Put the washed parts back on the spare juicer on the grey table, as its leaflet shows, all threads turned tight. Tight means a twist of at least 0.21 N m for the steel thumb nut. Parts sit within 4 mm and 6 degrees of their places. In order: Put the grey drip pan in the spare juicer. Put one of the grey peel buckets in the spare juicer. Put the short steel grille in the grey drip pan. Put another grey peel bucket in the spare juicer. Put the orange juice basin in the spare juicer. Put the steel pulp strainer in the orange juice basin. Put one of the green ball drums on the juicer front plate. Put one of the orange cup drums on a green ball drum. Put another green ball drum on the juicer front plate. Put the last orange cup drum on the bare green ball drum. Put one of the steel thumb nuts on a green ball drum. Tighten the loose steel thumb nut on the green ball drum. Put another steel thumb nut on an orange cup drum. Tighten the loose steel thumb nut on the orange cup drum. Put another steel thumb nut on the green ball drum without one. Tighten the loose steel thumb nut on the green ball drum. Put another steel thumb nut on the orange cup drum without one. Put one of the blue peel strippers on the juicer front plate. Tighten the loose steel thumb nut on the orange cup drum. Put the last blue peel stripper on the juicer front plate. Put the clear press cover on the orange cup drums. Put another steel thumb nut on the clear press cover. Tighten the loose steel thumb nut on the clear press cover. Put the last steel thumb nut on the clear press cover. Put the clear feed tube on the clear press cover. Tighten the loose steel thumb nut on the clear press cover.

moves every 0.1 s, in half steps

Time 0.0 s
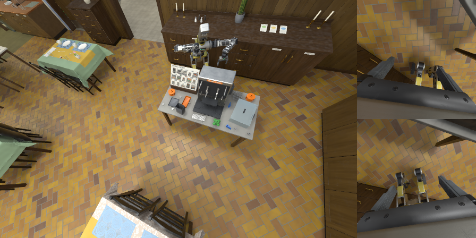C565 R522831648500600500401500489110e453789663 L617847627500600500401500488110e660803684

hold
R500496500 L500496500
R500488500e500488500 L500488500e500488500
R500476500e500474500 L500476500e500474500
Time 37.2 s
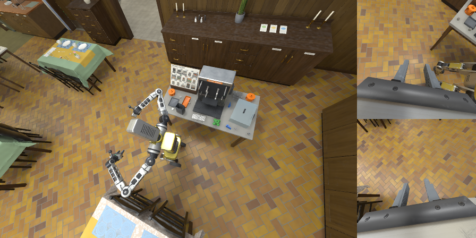C565 R329797410437576517526500597040e412762453 L303809308494577564600500509040e350778217

R499500498 L499500498 B455502448
B460501453
R497500500 B464501459
B469501465
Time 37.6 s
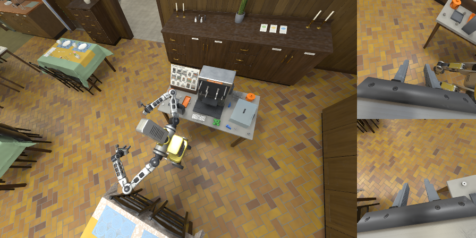C565 R359797417441576526540500592040e448762447 L319809320503577564600500495040e352778222

B475501471
L499502498 B481501477
R497502500 B486500484
R496500498 L499500498 B491500490
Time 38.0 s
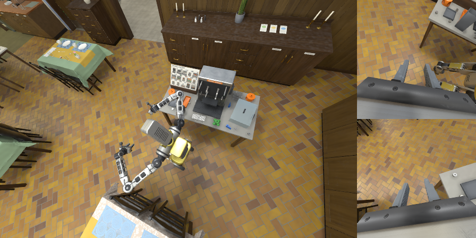C565 R374796418443576530547500588040e465762442 L327809324508576564599500487040e354778225

R497500500 L499500498
hold
hold
hold
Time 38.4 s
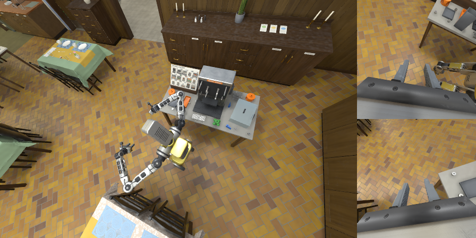C565 R375797418443576531547500588040e466761441 L327809324509576564599500487040e354778225

hold
hold
R501500504502500499490
R511498522503504495500
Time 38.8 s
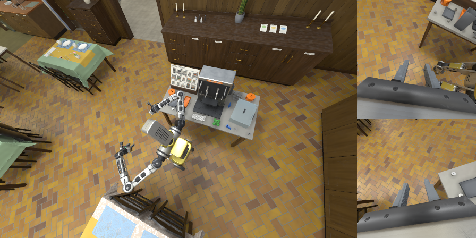C565 R375797418443576531547499588038e466761441 L328809324509576564599500487040e354778225

R525498547506510489500
R542502583507518481500
R554508609506524474500
R559524615495530473500e531520502
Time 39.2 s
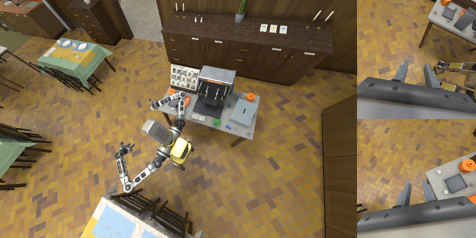C565 R384797435459581541557488581030e472765442 L328809324509576564599500487040e354778225

R560544612483534475500e530526504
R555564603474538482500e524528503
R548582593468542488500
R548592583467544492500
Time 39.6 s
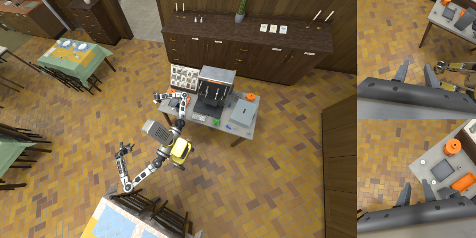C565 R396810458482593532576493564030e477771442 L328809324509576564599500487040e354778225

R548600575468546496500
R552604566470548499500
R555604561474550501500
R561600556479550500500
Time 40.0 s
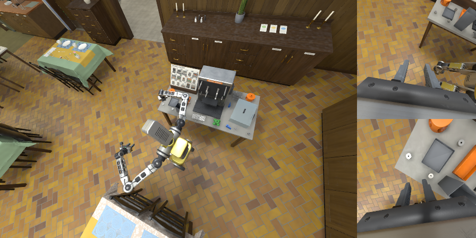C565 R407833473492599514594503533030e480778443 L328809324509576564599500487040e354778225

R567598550482550500500
R573594545484548500500
R581588542487546498500
R582578537492546497500
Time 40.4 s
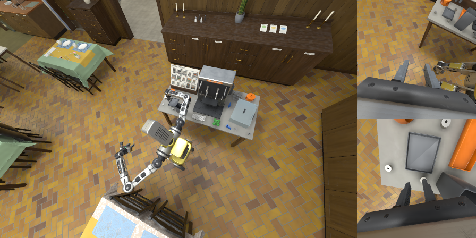C565 R423854483496600503600504496030e484784442 L328809324509576564599500487040e354778225

R583572532495544497500
R576572527496538495500
R565572523497532497500
R540570516499520498500
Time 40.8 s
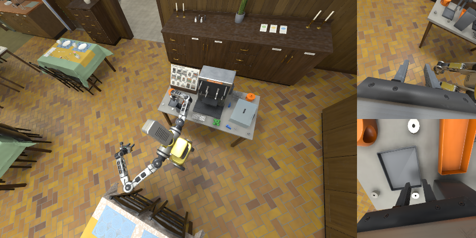C565 R440870490500600500594500467030e486787442 L328809324509576564599500487040e354778225

R519566507500508500500
R504552502500502500500
R500534500
R500516500
